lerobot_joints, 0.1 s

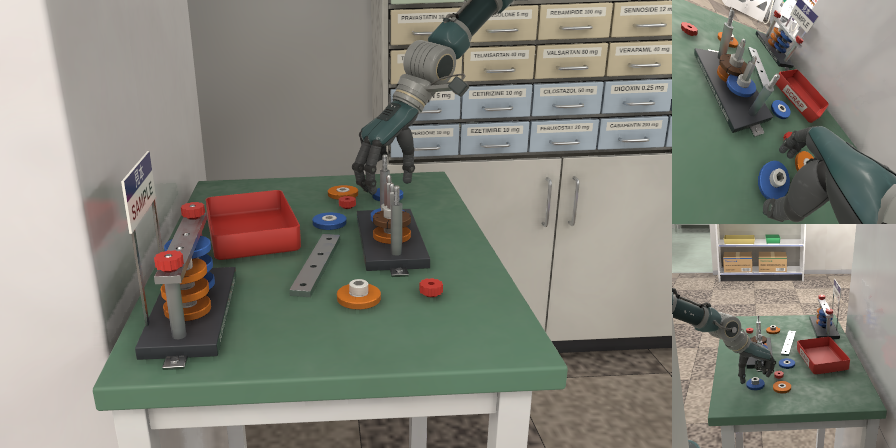R joints 71 62 -109 99 64 -21 12, 503 -217 34, -1 0 -100, 79 62 -1, 67, tips 15 5 125, 24 86 126, 6 87 126, -10 40 58, -22 40 54. Torso joints 826. Camera 452 920 406, 12 -92 -37, -99 -12 -3
{"j1.pos": 71.1, "j2.pos": 62.0, "j3.pos": -109.2, "j4.pos": 98.8, "j5.pos": 64.5, "j6.pos": -20.5, "j7.pos": 12.4, "grip.pos": 69, "thumb_x.pos": 14.9, "thumb_y.pos": 4.6, "thumb_z.pos": 124.8, "index_x.pos": 24.3, "index_y.pos": 86.0, "index_z.pos": 125.7, "middle_x.pos": 6.4, "middle_y.pos": 86.5, "middle_z.pos": 125.6, "ring_x.pos": -9.9, "ring_y.pos": 40.4, "ring_z.pos": 58.5, "little_x.pos": -21.9, "little_y.pos": 40.2, "little_z.pos": 53.6, "t1.pos": 826.4}

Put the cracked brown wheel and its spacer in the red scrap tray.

{"j1.pos": 74.0, "j2.pos": 63.4, "j3.pos": -106.8, "j4.pos": 104.7, "j5.pos": 62.9, "j6.pos": -26.7, "j7.pos": 16.2, "grip.pos": 75, "thumb_x.pos": 14.9, "thumb_y.pos": 3.4, "thumb_z.pos": 124.7, "index_x.pos": 23.8, "index_y.pos": 89.8, "index_z.pos": 125.5, "middle_x.pos": 6.3, "middle_y.pos": 89.7, "middle_z.pos": 125.5, "ring_x.pos": -10.0, "ring_y.pos": 40.3, "ring_z.pos": 62.4, "little_x.pos": -21.0, "little_y.pos": 39.3, "little_z.pos": 58.4, "t1.pos": 826.3}
